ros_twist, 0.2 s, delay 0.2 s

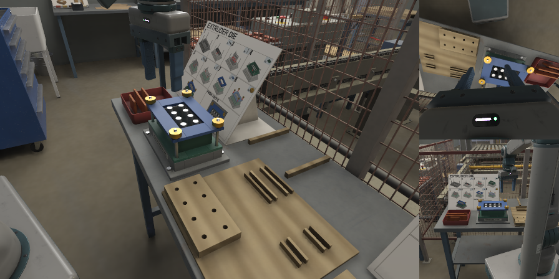R 444 -38 244, 0 0 -100, 4 100 0, 70. Base. Camera 143 -403 427, 64 51 -57, 64 -76 3

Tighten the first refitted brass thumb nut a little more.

finished: true
